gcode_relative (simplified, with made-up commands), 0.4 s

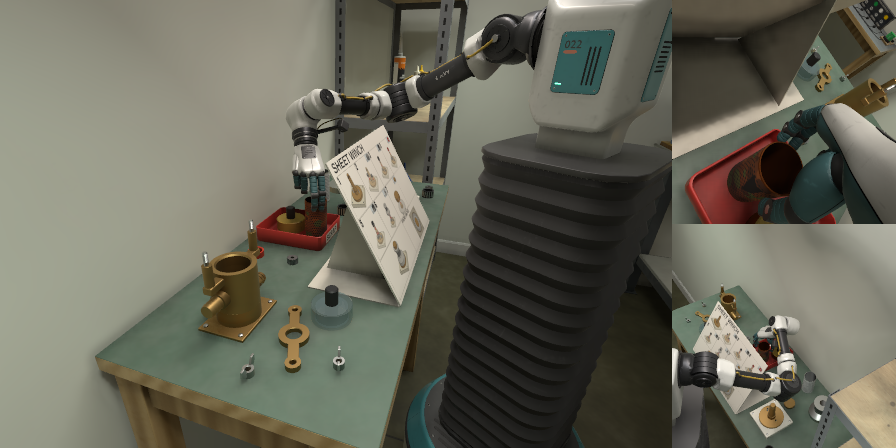R 397 -414 101, 0 0 -100, 48 88 0, 61, tips 14 9 125, 24 85 126, 6 85 126, -10 43 56, -22 42 51. Base. Camera 906 298 434, -57 -71 -41, -78 63 1

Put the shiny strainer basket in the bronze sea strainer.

G91 G1 X0.2 Y-1.1 Z11.5 A0.0 B0.0 C0.0 S76.6
M100 (thumb) 0.1 2.9 0.2
M100 (index) 0.0 -3.6 0.2
M100 (middle) 1.0 -3.7 0.2
M100 (ring) 0.1 -0.8 4.4
M100 (little) -0.4 -0.9 2.8
